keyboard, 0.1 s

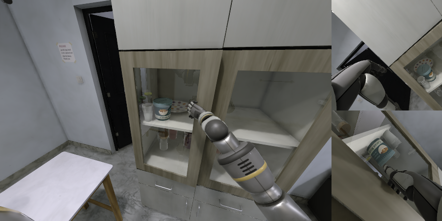R 179 224 517, 50 -4 86, -86 1 50, 0, tips 54 81 67, 20 68 87, 5 69 92, -11 67 88, -26 57 76. L -280 -123 309, 9 90 42, -21 43 -88, 81, tips 13 10 103, 18 -89 104, 3 -89 105, -11 -90 102, -24 -88 86. Camera 1483, 0 42 91, 100 -1 0

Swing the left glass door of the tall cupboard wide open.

R> a3 s6 q1 middle 0 1 1
